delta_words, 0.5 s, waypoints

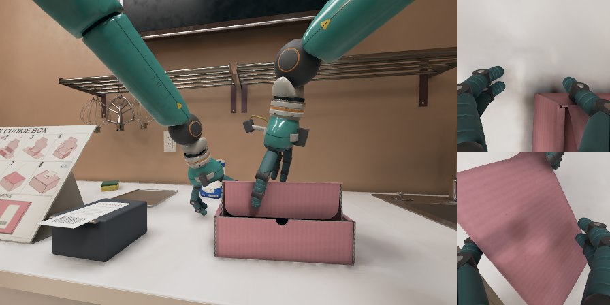R 87 82 356, -11 95 31, 54 -20 82, 118, tips 0 -68 145, 12 67 147, -12 67 147. L -26 157 472, 29 85 44, 95 -29 -8, 80, tips 0 49 145, 12 -48 147, -12 -48 147. Base. Head 9 2. Camera 1109, 0 3 100, 100 0 0

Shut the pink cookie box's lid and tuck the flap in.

R right 1 down 12 away 1 tipaway 2 cw 1 close 16t500506502i500500500m500499500 L down 1 near 2 cw 1 open 1t500501500i500500500m500500500 B500500500 E500500
